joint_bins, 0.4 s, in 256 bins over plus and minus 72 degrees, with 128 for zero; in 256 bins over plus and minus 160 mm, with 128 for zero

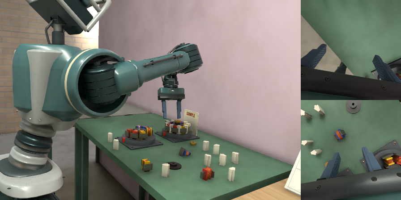R joints 106 9 -110 71 -71 99 -2, 492 -80 974, -16 -29 -95, -86 51 -1, 52. L joints 116 72 -117 107 -83 85 -113, 417 369 951, 0 -1 -100, 56 -83 1, 110. Torso joints 365. Base. Camera -286 -784 1206, 67 73 -16, 74 -67 5

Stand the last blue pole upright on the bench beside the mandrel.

119 118 114 118 116 137 105 141 128 128 128 128 128 128 128 255 128 128 128 128
